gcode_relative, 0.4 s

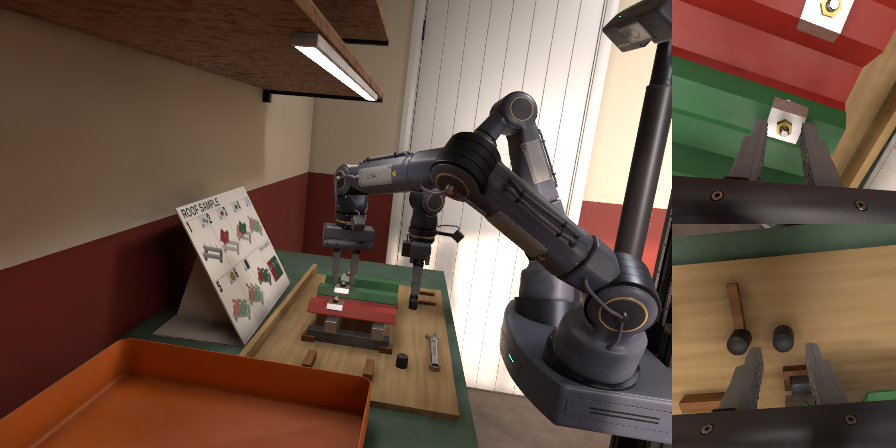R 386 -138 70, 0 0 -100, 0 100 0, 35. L 553 2 111, 1 0 -100, 97 24 1, 27. Base. Camera 428 1059 439, 14 -97 -19, -98 -16 9

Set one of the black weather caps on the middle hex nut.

T2 G91 G1 X0.6 Y0.7 Z-4.4 A0.0 B0.0 C0.0 S0.3
